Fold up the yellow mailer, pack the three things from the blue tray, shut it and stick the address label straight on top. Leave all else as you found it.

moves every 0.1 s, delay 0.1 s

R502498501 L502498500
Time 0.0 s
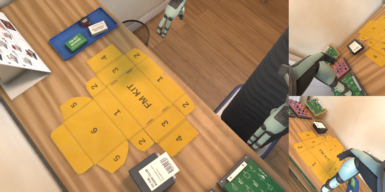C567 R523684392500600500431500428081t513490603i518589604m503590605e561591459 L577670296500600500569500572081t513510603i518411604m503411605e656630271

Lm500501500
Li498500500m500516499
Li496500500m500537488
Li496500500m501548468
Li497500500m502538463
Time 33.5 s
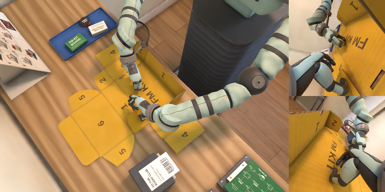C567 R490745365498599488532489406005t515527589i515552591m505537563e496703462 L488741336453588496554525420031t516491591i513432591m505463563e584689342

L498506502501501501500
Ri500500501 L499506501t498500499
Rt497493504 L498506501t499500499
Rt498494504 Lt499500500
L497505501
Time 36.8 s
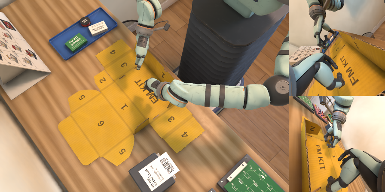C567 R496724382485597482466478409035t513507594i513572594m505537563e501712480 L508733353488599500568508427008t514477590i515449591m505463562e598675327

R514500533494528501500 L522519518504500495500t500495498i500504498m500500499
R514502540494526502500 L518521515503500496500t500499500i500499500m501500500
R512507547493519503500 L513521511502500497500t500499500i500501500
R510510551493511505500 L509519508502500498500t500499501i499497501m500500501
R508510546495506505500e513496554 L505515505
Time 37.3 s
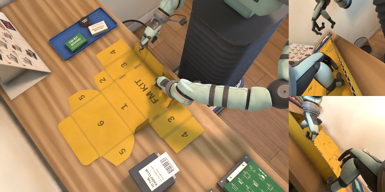C567 R502725405473593477435464433035t513507594i513572594m505537563e519723498 L517745360495600505568507427005t514474590i515450591m506463562e602682327

R507509535497504504500e508492543 L502510502
R504506519499502502500e505495523 L501509501t501500502i500499501
hold
R499501500 Lt502499501i500502500m500500499
Lt502496500i501504499m500500497
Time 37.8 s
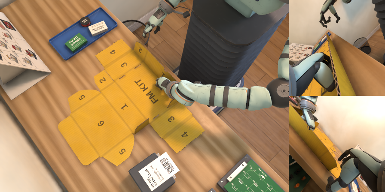C567 R504728414468591475434460437035t513507594i513572594m505537563e522721510 L518746360495600506568508428004t513473588i515448590m505463562e602682328

Lt502494499i501506498
Lm500500497
R499499500 Lt501497501m500500497
Li500502501
Lt501499502i500500501m500500497
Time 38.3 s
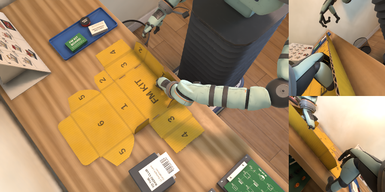C567 R504728414468592475434460437035t513507594i513572594m505537563e522721510 L518746360495600506568508427000t514469586i516453588m505463557e602683328

R500499500 Lt501500503i500499502
Lt501501503i499498502m500500497
Lt501502503m500499499
R500502500499500501500 L501507501t501503504i499497503m500500501
R500509500498500502500 Lm500500503
R499516501498500503500 Lt501504504i499496503m500500503
R499521501497500504500 Lm500500503
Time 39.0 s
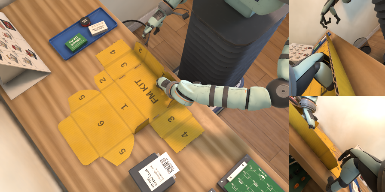C567 R504731414466590473435457438035t513507594i513572594m505537563e522720513 L518746360495600506568508427000t514468587i516453588m505463557e602683328

R496518498497500503500 Lm500500503
R491508493
R486501489e488499490 Lm500500502
R484498488501500499500e486498487
R483498488502500497500e487498486
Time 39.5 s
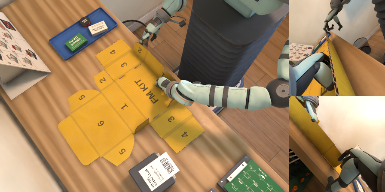C567 R499737411463588471436453439035t513507594i513572594m505537563e519719511 L518746360495600506568508427000t514468587i516453588m505463560e602683328

R484497488503500496500e487498484 Lm500500501
R486496486506500494500
R487495482508500490500
R490494479510500487500
R494494478511500486500i500501500
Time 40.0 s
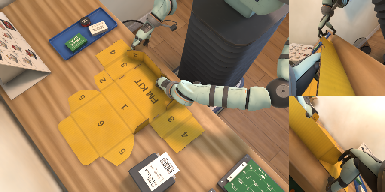C567 R491736403475595481431469435035t513507594i513571594m505537563e512719496 L518746360495600506568508427000t514468587i516453588m505464561e602683328

R500494477511500487500
R505494476510500487500e498499456
R506494482507500490500e499497466
R504497492
R501499499501500499500i501501500
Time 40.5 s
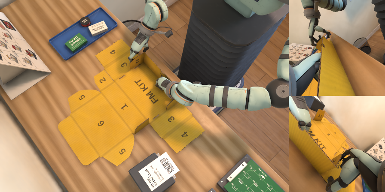C567 R493734392497600497427496432035t513507594i512572594m505537563e511719478 L518746360495600506568508427000t514468586i516453588m505464561e602683328

hold
hold
R504499492501500499500t500504497i500495497
R508498484502500497500
R511499483t500505497i500495498
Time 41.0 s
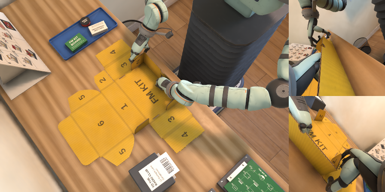C567 R494734390499600499427498432033t513508592i513570593m505537563e512719473 L518746360495600506568508427000t514468587i516453588m505464561e602683328

R512499486t500500499i501496500
R512499489t500499500i501495500
R512499491i501495500
R510499493i500495500
R508499495i500495500
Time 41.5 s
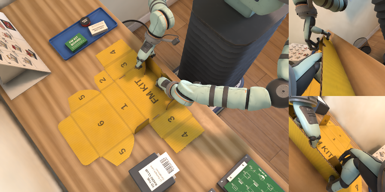C567 R501734383500600500427500432029t513509591i514563592m505537563e515720467 L518746360495600506568508427000t514468587i516453588m505464561e602683328

R506499497i500495500
R505499499i500495500
R504499500i500495500
R503499501i500495500
R502500502i501495500
